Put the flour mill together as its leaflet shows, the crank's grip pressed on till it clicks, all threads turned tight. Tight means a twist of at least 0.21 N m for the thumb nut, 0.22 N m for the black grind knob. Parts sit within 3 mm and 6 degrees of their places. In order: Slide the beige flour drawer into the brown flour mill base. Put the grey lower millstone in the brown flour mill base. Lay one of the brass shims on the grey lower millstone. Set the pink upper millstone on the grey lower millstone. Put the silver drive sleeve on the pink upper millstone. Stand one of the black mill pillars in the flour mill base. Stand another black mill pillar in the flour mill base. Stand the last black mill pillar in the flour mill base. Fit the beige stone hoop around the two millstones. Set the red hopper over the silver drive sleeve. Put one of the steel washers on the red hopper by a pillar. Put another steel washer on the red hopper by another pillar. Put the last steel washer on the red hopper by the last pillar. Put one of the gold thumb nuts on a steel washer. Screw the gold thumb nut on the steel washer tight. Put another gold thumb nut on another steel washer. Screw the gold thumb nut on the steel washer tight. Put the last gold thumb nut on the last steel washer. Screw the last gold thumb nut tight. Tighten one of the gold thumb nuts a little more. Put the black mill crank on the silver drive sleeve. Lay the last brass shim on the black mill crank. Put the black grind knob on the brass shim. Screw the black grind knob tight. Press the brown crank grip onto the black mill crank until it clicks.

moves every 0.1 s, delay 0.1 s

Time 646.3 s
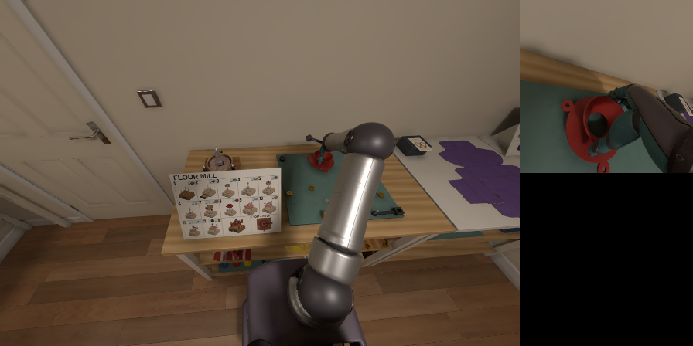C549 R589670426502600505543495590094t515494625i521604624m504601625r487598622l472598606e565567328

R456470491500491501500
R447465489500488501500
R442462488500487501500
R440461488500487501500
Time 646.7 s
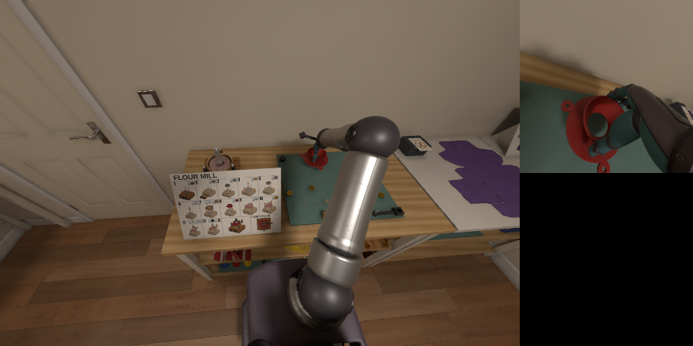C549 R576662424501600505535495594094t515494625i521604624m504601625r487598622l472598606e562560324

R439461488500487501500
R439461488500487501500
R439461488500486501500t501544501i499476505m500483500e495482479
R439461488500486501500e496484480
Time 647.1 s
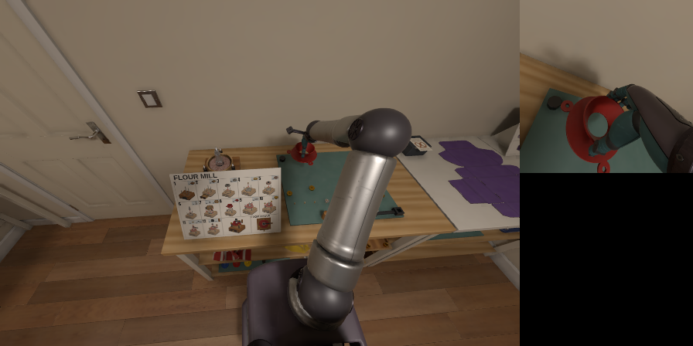C549 R556650421500600505521495598094t515494625i521604625m504601625r487598622l472598606e558552317

R440461488500486501500e497486482
R440461488500487501500e495487484
R439461488500487501500e494489486
R439461487500487501500e494491488
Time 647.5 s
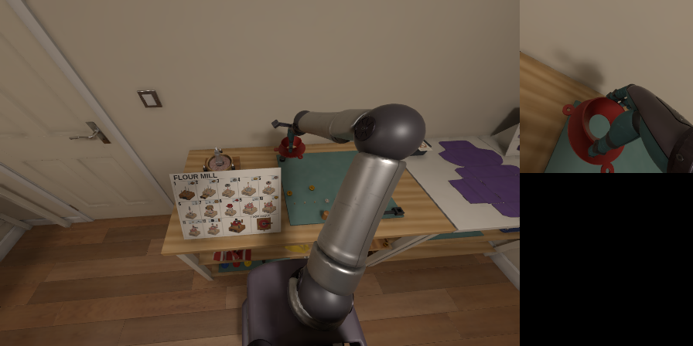C549 R536637417498600505505495600095t515493624i521604625m503601626r487597622l472598606e556546311

R439460488500486501500
R440461488500486501500
R439462488500486501500
R439464487500486501500
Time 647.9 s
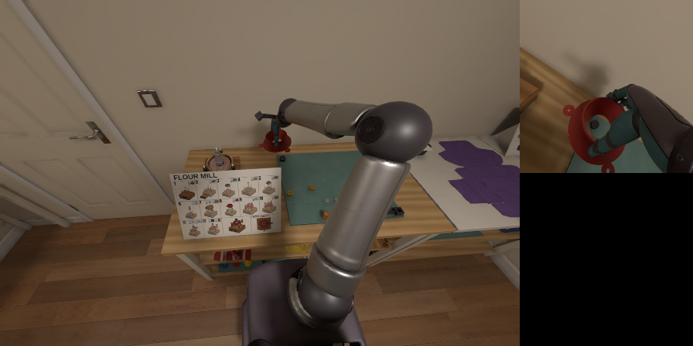C549 R516625413497600505490495599095t515493624i522604625m503601626r487597622l472598606e554543307

R437467487501486501500
R435472487500486501500
R433480487500485501500
R431488487500485501500e487508516
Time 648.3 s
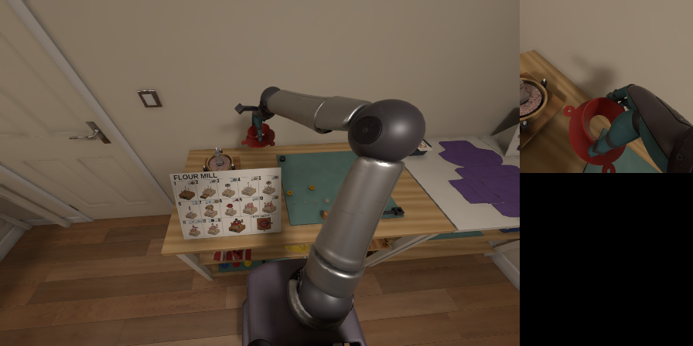C549 R493615409495600504473495596094t515493625i522604625m503601626r487597622l472598606e550542307

R431497486500485501500
R431503486500485501500i498478504
R431509486500485501500
R432513486500485501500
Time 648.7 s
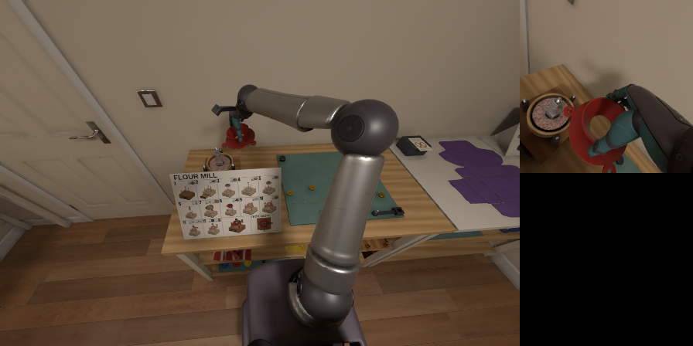C549 R470615405494600503457495590094t515493624i521603625m503601626r487597622l472598606e544546313

R438522487500486501500
R448530489500488501500t500543500i498484502m502482499r502494500
R463545494500492501500t505544500i498495500m502481499r502492501
R473561494t507546501i500488501m502483500r501495500
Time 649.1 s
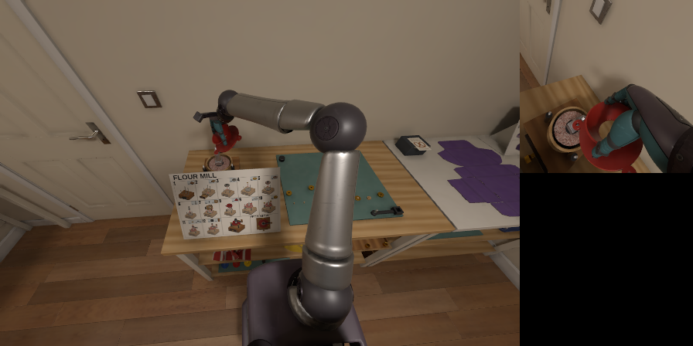C549 R454619403492600502445495584084t512496625i520588628m503602626r487599622l472599605e538550319

R489558496t502543499m501488500r501494501l502498501e491515515
R498545498t501523493i501491498m500492499r500496500l502498501
R503523498501500501500t505537477i500464486m500462494l501498501
R502498499500500500500t503534479m501461494l500498501
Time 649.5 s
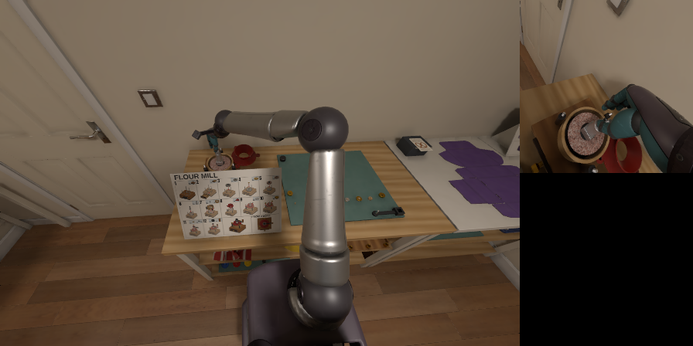C550 R443634401492600501443495582023t518539624i520573629m504582625r488591622l472600605e529554325

Rt501527484i501477490m501471495r500496499l500498501
Rt498518489i501488495r500496499l500498501
Rt499517489i501486494r500495499l500498501
Rm500491496r500494500l500498501
